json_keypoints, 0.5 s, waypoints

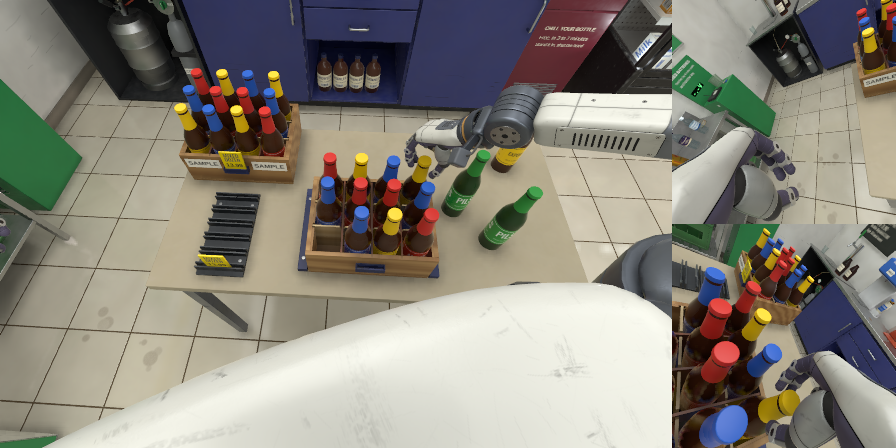R 463 -357 213, 1 -1 -100, 92 40 0, 36, tips 15 22 124, 24 72 125, 6 73 125, -10 40 62, -22 39 56. L 501 399 313, 0 0 -100, -98 -18 0, 13, tips 15 -33 125, 24 -61 126, 7 -61 126, -10 -40 66, -21 -39 59. Base. Head -20 61. Camera 112 -23 746, 46 -17 -87, -35 -94 0
{"right": {"points": [462.1, -355.7, 333.5, 437.4, -368.3, 213.4, 488.6, -345.8, 213.6], "thumb": [15.1, 21.5, 124.1], "index": [24.1, 71.9, 125.0], "middle": [6.3, 72.9, 125.3], "ring": [-10.1, 40.2, 61.8], "little": [-21.9, 39.0, 55.9]}, "left": {"points": [501.1, 399.4, 432.6, 484.6, 396.4, 312.7, 517.3, 402.3, 312.6], "thumb": [14.6, -32.8, 124.8], "index": [23.5, -60.8, 125.7], "middle": [6.6, -61.3, 125.5], "ring": [-9.9, -40.1, 66.0], "little": [-21.4, -39.4, 59.5]}, "base": [0.0, 0.0, 0.000], "head": [-0.355, 1.056]}

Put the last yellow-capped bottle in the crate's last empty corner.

{"right": {"points": [465.1, -373.8, 391.2, 437.8, -387.0, 271.1, 494.4, -363.4, 271.3], "thumb": [15.0, 18.4, 124.1], "index": [23.6, 75.1, 125.4], "middle": [6.3, 74.8, 125.4], "ring": [-10.1, 40.3, 64.7], "little": [-21.4, 38.9, 59.5]}, "left": {"points": [501.0, 399.5, 433.1, 484.6, 396.5, 313.1, 517.3, 402.3, 313.1], "thumb": [14.8, -33.5, 124.8], "index": [23.2, -59.9, 125.7], "middle": [6.6, -60.8, 125.5], "little": [-21.0, -39.5, 59.3]}, "base": [-0.1, 0.1, 0.000]}
